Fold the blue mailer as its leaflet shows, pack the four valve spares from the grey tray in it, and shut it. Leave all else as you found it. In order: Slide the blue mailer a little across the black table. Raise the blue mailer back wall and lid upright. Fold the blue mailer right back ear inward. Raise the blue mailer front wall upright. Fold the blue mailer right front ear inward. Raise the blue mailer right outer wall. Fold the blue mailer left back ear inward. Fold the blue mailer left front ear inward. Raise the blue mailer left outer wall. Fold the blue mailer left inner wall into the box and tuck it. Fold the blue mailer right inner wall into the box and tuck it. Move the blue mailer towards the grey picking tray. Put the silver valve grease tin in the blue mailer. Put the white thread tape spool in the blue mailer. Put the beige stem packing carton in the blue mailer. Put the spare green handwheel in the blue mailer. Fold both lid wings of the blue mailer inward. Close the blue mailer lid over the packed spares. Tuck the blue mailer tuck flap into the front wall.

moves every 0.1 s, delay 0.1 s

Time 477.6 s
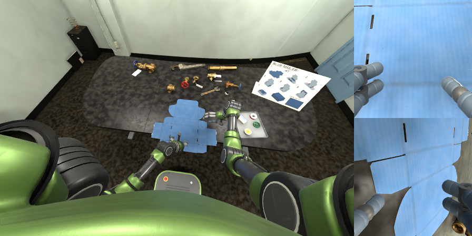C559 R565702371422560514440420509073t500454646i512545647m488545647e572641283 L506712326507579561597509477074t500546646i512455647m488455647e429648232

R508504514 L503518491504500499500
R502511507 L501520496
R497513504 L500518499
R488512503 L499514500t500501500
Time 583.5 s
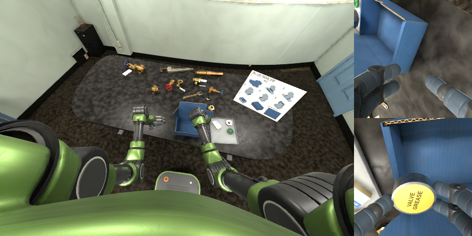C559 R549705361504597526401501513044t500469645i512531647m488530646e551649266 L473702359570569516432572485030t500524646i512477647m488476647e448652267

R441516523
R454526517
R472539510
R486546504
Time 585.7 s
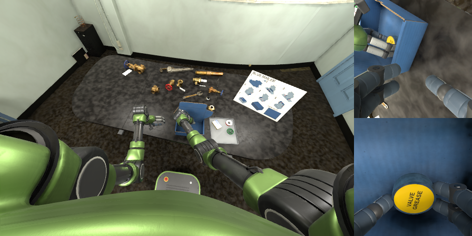C560 R525727371503597526401500512046t500468645i512532647m488531647e538637286 L473702359570569516432572485030t500524646i512477647m488476647e449652266

Rt500497500i500504500m500503500
Rt500496500i500504500m500504500
Rt500492500i500508500m500509500
hold
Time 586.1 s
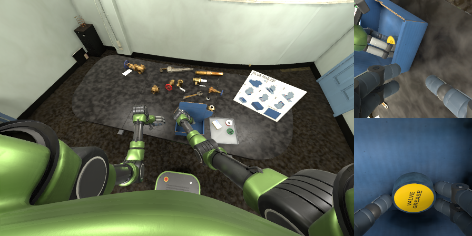C559 R525727371503597526401500512053t500465645i512535647m488534647e538637286 L473702359570569516432572485030t500524646i512477647m488476647e449652266

hold
hold
Rt500499500
Rt500499500
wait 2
R501496499
R501479498
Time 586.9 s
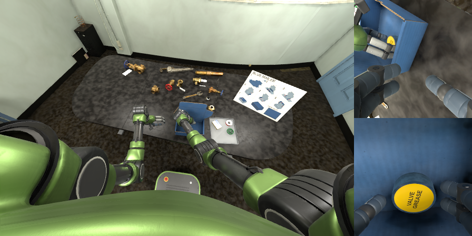C559 R525727371503597526401500512066t500458645i512541647m488541647e538638286 L473702359570569516432572485030t500524646i512477647m488476647e449652266

R502459496
R507446486
R514443476
R529453469
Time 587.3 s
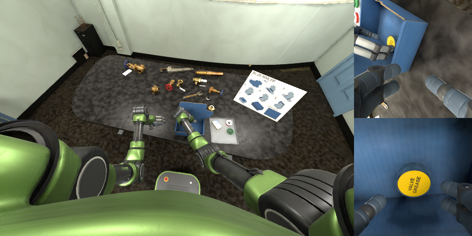C560 R526715369503597526401500512066t500458645i512541647m488541647e542643277 L473702359570569516432572485030t500524646i512477647m488476647e449652266

R544465469
R559479473
R569489477
R575495480
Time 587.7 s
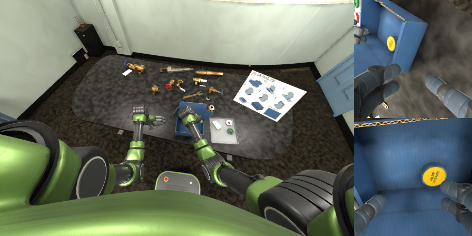C559 R540704361503597526401499512066t500458645i512541647m488541647e550649265 L473702359570569516432572485030t500524646i512477647m488476647e449652267

R577497482
R578498483
R577498485
R576499489
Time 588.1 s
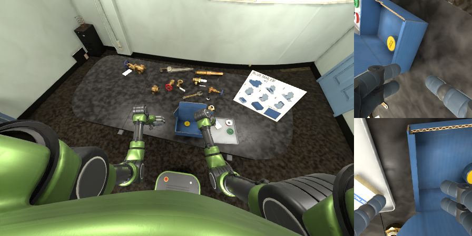C559 R564703355502597526401499512066t500458645i512541647m488541647e557651256 L473702359570569516432572485030t500524646i512477647m488476647e448652267

R574501495500498499500
R572502503500488499500
R570504510500477499500
R568505519501468499500
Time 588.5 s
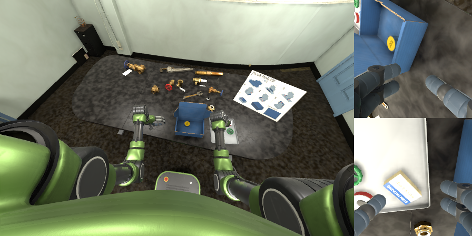C559 R585704354501597525400499509066t500458645i512541647m488541647e560652255 L473702360570569516432572485030t500524646i512477647m488476647e448652267

R566505526501464499500
R565506531501463499500
R562508532501463499500
R551516530502469499500
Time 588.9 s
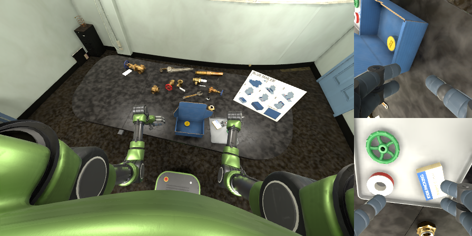C559 R608706362490597523405499467066t500458645i512541647m488541647e568649264 L473702360570569516432572485030t500524646i512477647m488476647e448652267

R537522526502477499500
R521520517502486499500
hold
hold
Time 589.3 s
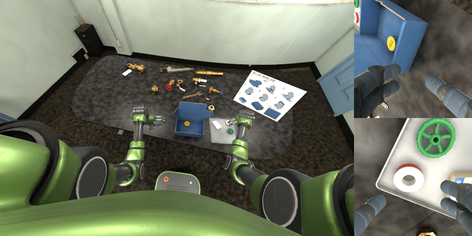C560 R619712369486597521416499446066t500458645i512541647m488541647e574646271 L472702359570569516432572485030t500524646i512477647m488476647e448652266

hold
hold
hold
hold
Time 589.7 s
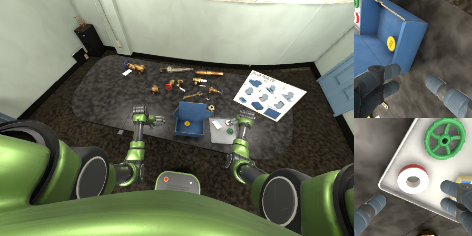C559 R620713370486597522417500444066t500458645i512541647m488541647e575645272 L473702359570569516432572485030t500524646i512477647m488476647e448652266

hold
R499499500
R498499500
hold
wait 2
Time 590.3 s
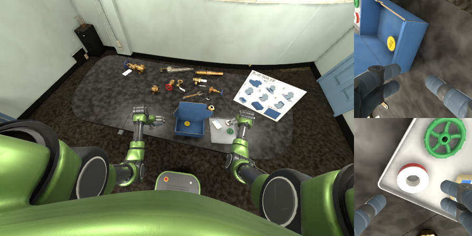C559 R620713371486597522417500444066t500458645i512541647m488541647e575645272 L473702359570569516432572485030t500524646i512477647m488476647e448652267

hold
R499508501
R497517503
R496524504
R495526505
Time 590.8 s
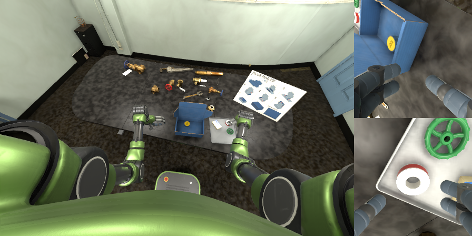C559 R619716371485597522417500444066t500458645i512541647m488541647e575645273 L473702359570569516432572485030t500524646i512477647m488476647e448652267

R495527505
R495525505
R496518503
hold
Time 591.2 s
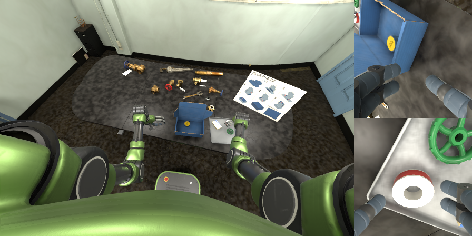C560 R618726373485597522417500444066t500458645i512541647m488541647e576643277 L473702359570569516432572485030t500524646i512477647m488476647e448652266

hold
hold
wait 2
Rt500505500i500495500m500495500
hold
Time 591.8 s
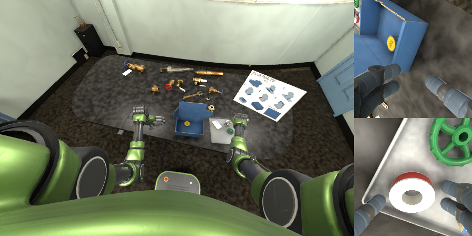C559 R617727373486597522417500444065t500459645i512541647m488540647e576643278 L473702359570569516432572485030t500524646i512477647m488476647e448652266

Rt500505500m500495500
Rt500505500i500495500m500495500
Rt500505500i500495500m500495500
Rt500505500i500495500m500495500
Rt500505500i500495500m500495500
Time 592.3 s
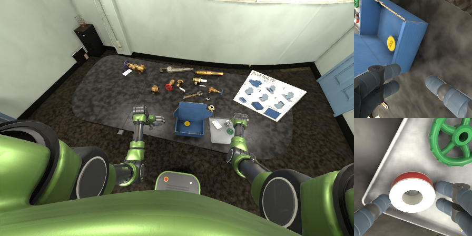C559 R617727373486597522417500444052t500465645i512535647m488534647e576643278 L473702359570569516432572485030t500524646i512477647m488476647e448652266

Rt500501500i500499500m500495500
Rt500499500m500495500
Rt500503499i500497499m500498499
Rt500509498i500494499m500496499
Rt500514497i500491498m500494498
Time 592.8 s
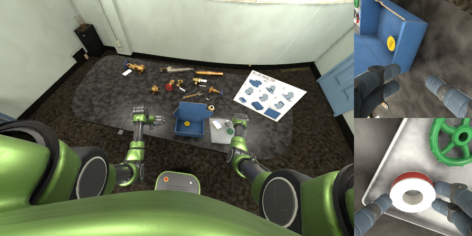C559 R617727373486597522417500444047t500467645i512532647m488530647e576643278 L473702359570569516432572485030t500524646i512477647m488476647e448652266

Rm500493498
Rt500511498i500490498m500492498
hold
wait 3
R500488500
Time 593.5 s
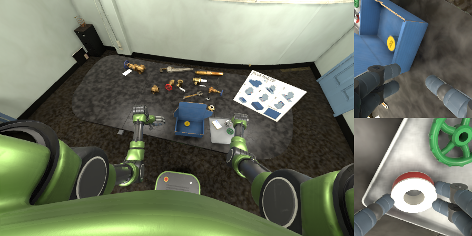C559 R617727373486597522417500444045t500469645i512532647m488530646e576643278 L473702359570569516432572485030t500524646i512477647m488476647e448652266

R500469500
R497454497500501500500
R491449492500503500500
R480455484499510500500
